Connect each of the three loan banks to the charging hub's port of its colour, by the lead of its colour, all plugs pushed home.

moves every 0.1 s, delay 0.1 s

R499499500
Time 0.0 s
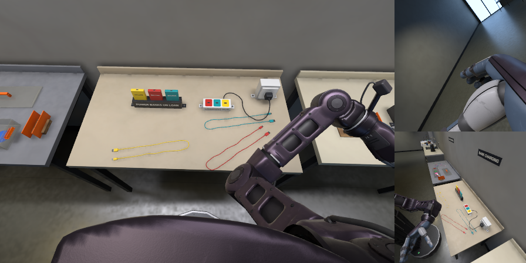C562 R618590289599513501500504400080t513490603i518589604m503590605r489590602l476588586e529614274 E505561

Rm500499500
Ri498500500m500484499r500491501l500498501
R498500499i496500500m500463488r500464495l502480506
Ri496500500m501453468r502447473l505455497
Ri497500500m502466463r502458456l506449473
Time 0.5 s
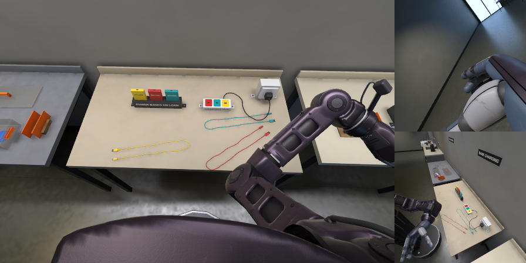C562 R618591289599514501500504400072t513490603i515589604m503561599r489564601l478575591e529614274 E505561

Rr502481463l503469461
Rl501491471
Rm500499495l500500487
Rm500500496r500501496l501500495
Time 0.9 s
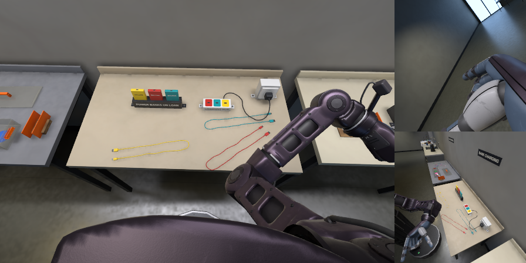C562 R618591289599514501500504400060t513489603i513589604m505537566r491533559l482533554e529614274 E505561

B500498503
Rr500500498 B502493511
B504487522
B506480534
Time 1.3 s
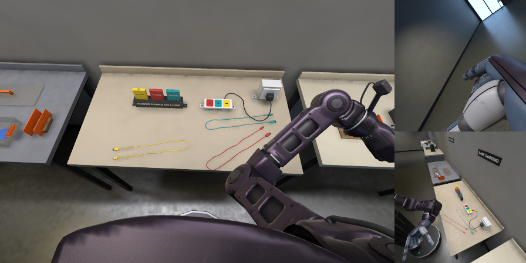C562 R618590289599513501500504400061t513489603i513589604m505537563r492534556l482533550e530614274 E505561

B507473544
B509467553
B511463561
B513459567
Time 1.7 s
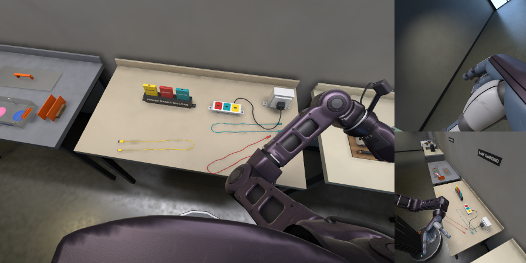C562 R618590289599513501500504400061t513489603i513589604m505537563r492533556l482532550e528614273 E505561

B514456574
B515453578
B516452579
B516452580
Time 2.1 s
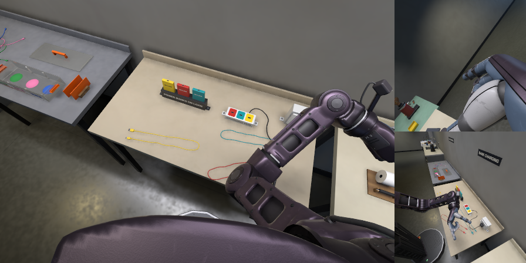C562 R618591289599514501500504400061t513489603i513589604m505537563r492533556l482532550e528614273 E505561

B516452580
B515454577
B514456573
B512460567
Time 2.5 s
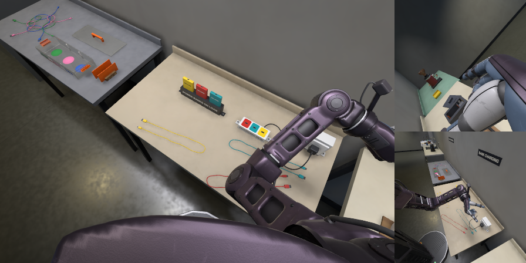C562 R618591289599514501500504400061t513489603i513589604m505537563r492533556l482532550e528614274 E505561

B511464561
B509469553
B508474542
B506480532
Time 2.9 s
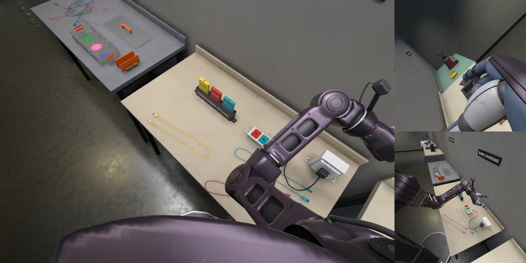C562 R617591289599514501500504400061t513489603i513589604m505537563r492533556l482532550e528614273 E505561

B503487521
B501494510
hold
hold
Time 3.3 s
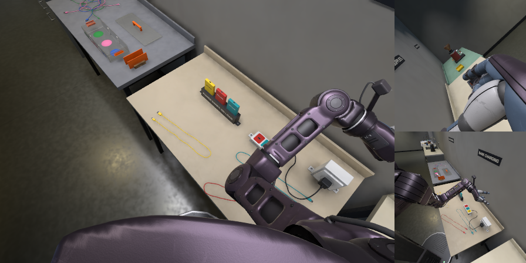C562 R617591289599514501500504400061t513489603i513589604m505537563r492533556l482532550e528614273 E505561

hold
R501500500
hold
hold
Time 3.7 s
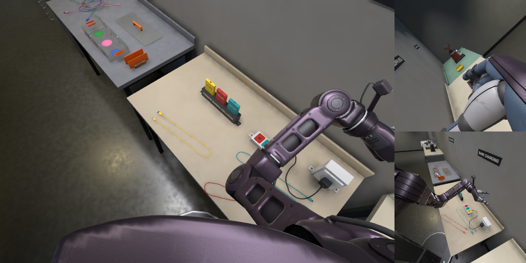C562 R618591289599514501500504400061t513489603i513589604m505537563r492533556l482532550e529614274 E505561

hold
hold
hold
hold
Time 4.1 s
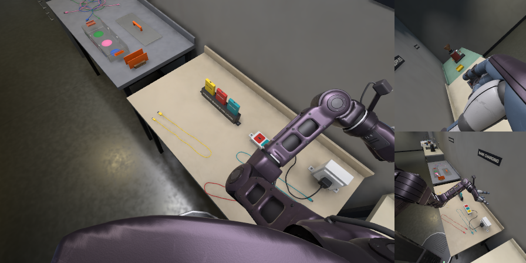C562 R618590289599513501500504400061t513489603i513589604m505537563r492533556l482532550e529614274 E505561

R499501500
R499505500e500505500
R498511499e500512500
R498518499e500519500
R499523500e500522499
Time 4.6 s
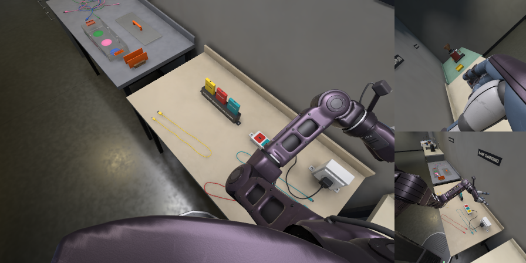C562 R618591289599514501500504400061t513489603i513589604m505537563r492533556l482532550e529616273 E505561

R499527500e500523498
R499524499e500522499
R499521499e500522500
R498520500e500522501
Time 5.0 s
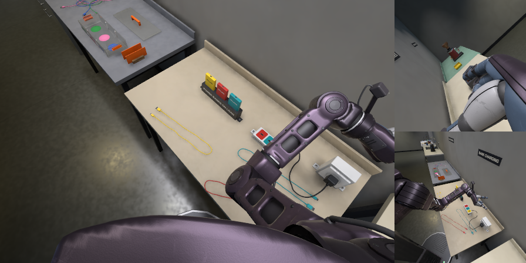C562 R618593289599514501500504400061t513489603i513589604m505537563r492533556l482532550e529615273 E505561

R498522500e500522500
R499522500e500522500
R499521499e501522500
R499520499e501522500
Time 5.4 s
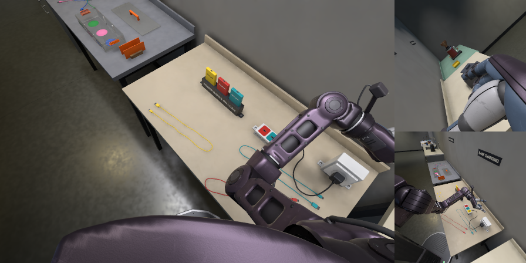C562 R618593289599513501500504400061t513489603i513589604m505537563r492533556l482532550e529615273 E505561

R499520499e500522500
R499521500e500522501
R499519500e500522501
R499515500e501520503
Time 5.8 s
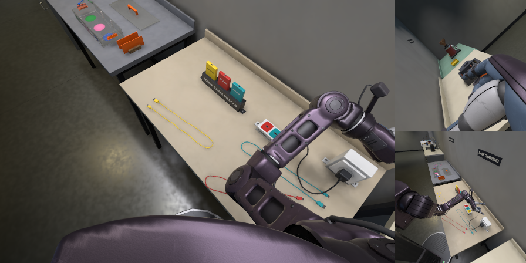C562 R618592289599514501500504400061t513489603i513589604m505537563r492533556l482532550e529616273 E505561

R499507499e501512502
hold
hold
hold
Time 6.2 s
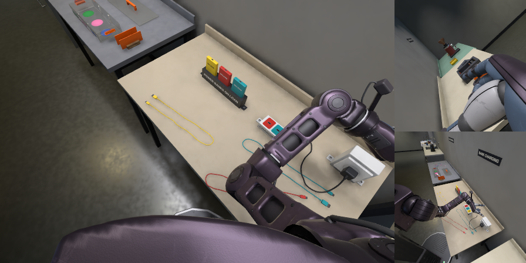C562 R618590289599513501500504400061t513489603i513589604m505537563r492533556l482532550e529614274 E505561

R498501500
hold
R499500500 E497500
E482498
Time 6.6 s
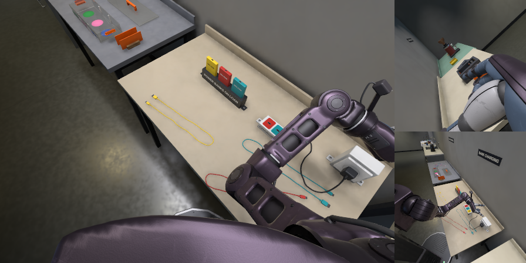C562 R618591289599513501500504400061t513489603i513589604m505537563r492533556l482532550e529614274 E505561

E454494
E421489
E389485
E366482
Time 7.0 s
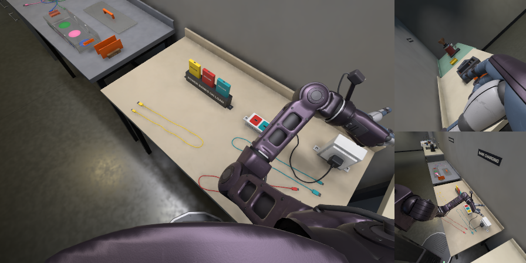C561 R608591306598514516516504401061t513489603i513589604m505537563r492533556l482532550e522615277 E496560

E353481
E352481
E365483
E389486
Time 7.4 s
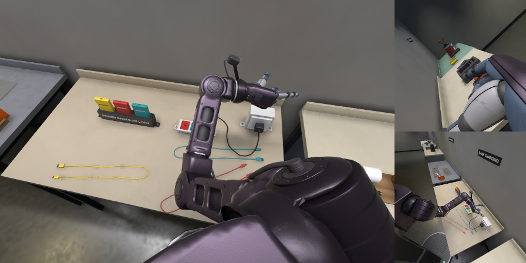C556 R548592354572514568568504427061t513489603i513589604m505537563r492533556l482532550e493616282 E463556

E423490
hold
hold
hold
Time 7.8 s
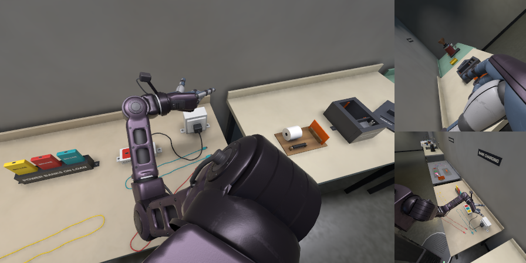C553 R497593362541513590591504459061t513489603i513589604m505537563r492533556l482532550e474617275 E440553

hold
hold
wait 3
R499499499499499499500
R498498500498498497500
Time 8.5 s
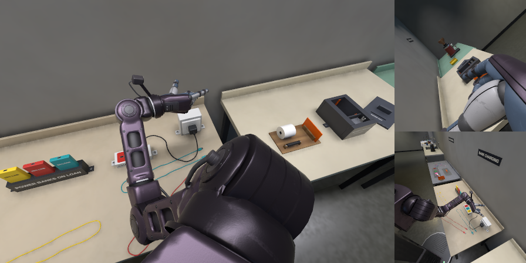C553 R494593362538514591592503461061t513489603i513589604m505537563r492533556l482532550e473617274 E439553

R496497501497497494500
R494496503495496492500e506504503
R492495504493495489500e508505504
R491494505492493486500e510506503
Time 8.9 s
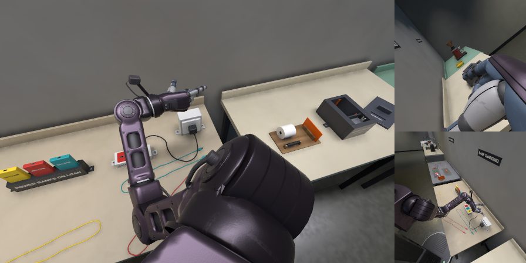C553 R492592364535516592594490466061t513489603i513589604m505537563r492533556l482532550e475618275 E439553

R488494506491492482500e512506502
R484495506489490478500e516508504
R480497507488489474500e521510505
R477501508487487469500e526511506
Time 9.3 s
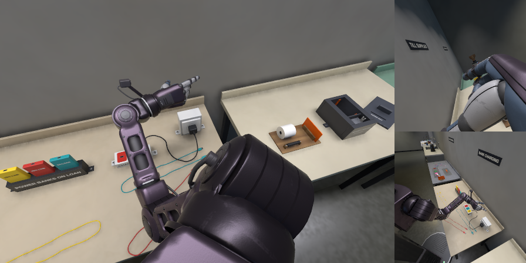C553 R486590366529521593591463480061t513489603i513589604m505537563r492533556l482532550e479620276 E439553

R472506508486485463500e533512506
R467513506485484457500e539512507
R464522502486484452500e544511508
R462532497486483447500e549509508
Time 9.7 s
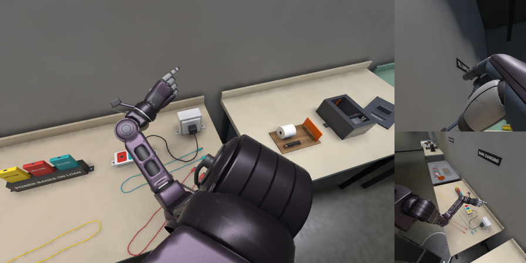C553 R472596370523526594551415511061t513489603i513589604m505537563r492533556l482532550e496626279 E439553

R461543489488482439500e555507509
R461553480494479432500e564502512
R463555470505472433500e571495519
R466548463513464445500e570486527
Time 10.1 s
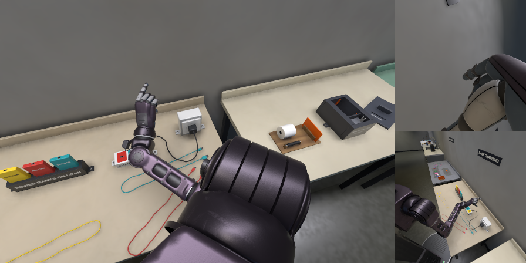C553 R456615363514515598460410519061t513489603i513589604m505537563r492533556l482532550e520627284 E439553

R471542456514456458500e564477533
R480547448509451465500e559469537
R496562440503449463500e555462540
R517578437497450457500e547456542
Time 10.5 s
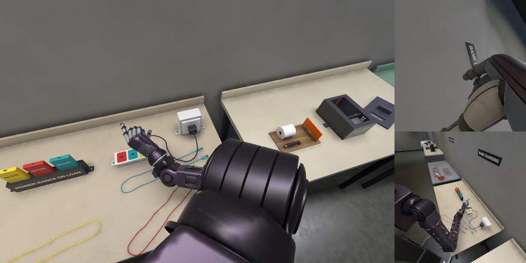C553 R446635342456508589422447466061t513489603i513589604m505537563r492533556l482532550e544616298 E439553

R533586447492456451500e532454544
R530576475490470451500
R511551509491485458500
R491527529492494465500
